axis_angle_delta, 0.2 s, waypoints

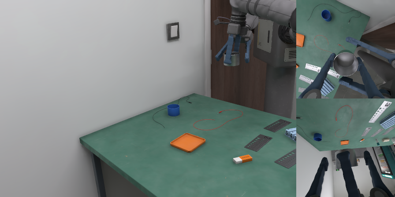R 343 224 258, 50 64 -59, -79 62 0, 124. L 346 228 258, 12 -8 -99, -61 -79 -1, 70. Camera 716 1444 535, 2 -94 -34, -100 0 -8

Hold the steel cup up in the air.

right position: 0.0 0.0 0.0
left position: -0.4 -0.5 0.0; rotation: -0.79 0.61 -0.03 0.4; gripper: 6.0
